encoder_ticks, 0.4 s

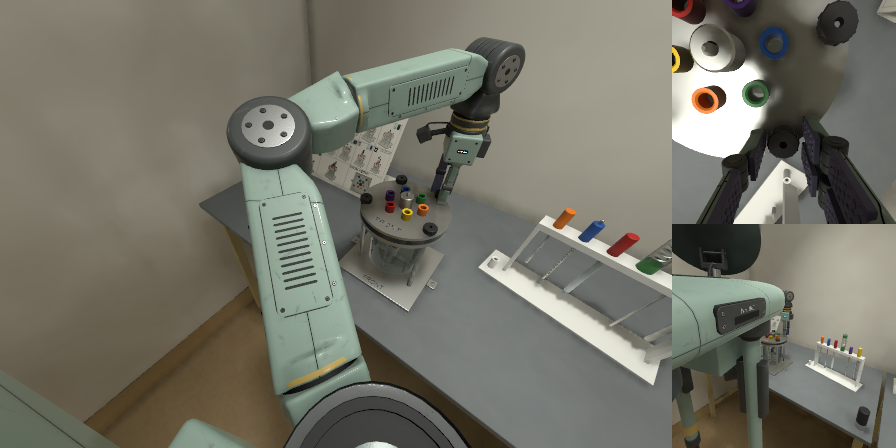R joints -46 116 83 90 64 97 -141, 743 -26 1006, 0 0 -100, 100 9 0, 33. Torso joints 618. Base. Head 22 45. Camera 232 30 1351, 66 26 -70, 37 -93 0
1520,3362,2991,3068,2780,3146,439,33,618,0,0,2048,2295,2555

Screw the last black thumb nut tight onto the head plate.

1519,3369,3000,3068,2774,3138,302,14,619,0,0,2048,2295,2555
